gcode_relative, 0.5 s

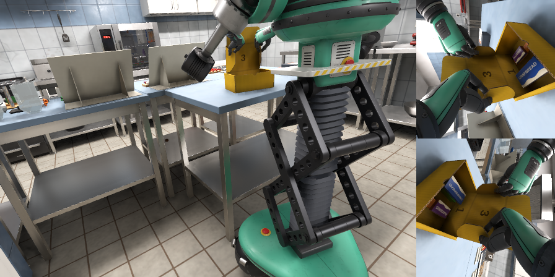R 549 -86 1053, 72 -19 -67, 25 97 -1, 0, tips 17 35 123, 17 49 124, 6 45 63, -10 42 56, -22 41 51. L 549 79 1055, 72 17 -68, -23 97 -1, 0, tips 16 -35 124, 18 -48 124, 6 -45 63, -10 -42 56, -22 -42 51. Base. Camera -605 547 1117, 89 -22 -40, -28 -95 -9

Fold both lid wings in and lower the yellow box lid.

T1 G91 G1 X-23.5 Y3.7 Z-19.4 A-2.0 B-7.8 C2.2 S0.0
T2 G91 G1 X-23.2 Y-3.2 Z-20.0 A1.7 B-7.9 C-2.4 S0.0
T2 M100 (thumb) -0.4 -0.9 0.1
